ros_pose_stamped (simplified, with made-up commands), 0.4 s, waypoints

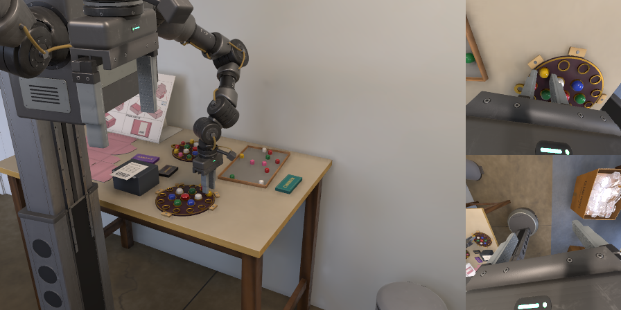R 414 -479 591, 0 0 -100, 0 -100 0, 110. L 215 329 37, 0 0 -100, -28 -96 0, 26. Base. Camera 687 -928 779, -27 87 -42, 96 30 0
right_pose: {position: {x: 0.4138, y: -0.4789, z: 0.5914}, orientation: {x: 1.000, y: 0.000, z: 0.000, w: 0.000}}
right_gripper: {position: 0.1100}
left_pose: {position: {x: 0.2150, y: 0.3291, z: 0.0366}, orientation: {x: -0.990, y: 0.139, z: -0.002, w: 0.002}}
left_gripper: {position: 0.0262}
base: {forward: 0.0000, left: 0.0000, turn_left: 0.000}

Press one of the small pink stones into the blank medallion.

right_pose: {position: {x: 0.4135, y: -0.4791, z: 0.5913}, orientation: {x: 1.000, y: 0.000, z: 0.000, w: 0.000}}
left_pose: {position: {x: 0.2719, y: 0.4602, z: 0.0545}, orientation: {x: -0.990, y: 0.139, z: -0.002, w: 0.002}}
